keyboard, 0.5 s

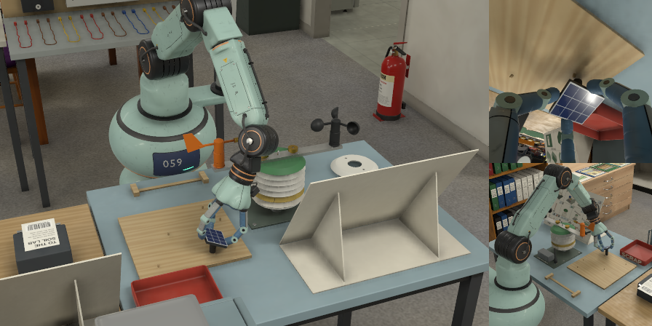R -75 919 1286, -42 88 -20, 37 -3 -93, 47, tips 0 -25 143, 33 13 146, -32 12 145. Base. Camera 979, 0 49 87, 100 0 0

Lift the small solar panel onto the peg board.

> f5 x15 index 0 1 0 middle 1 1 0
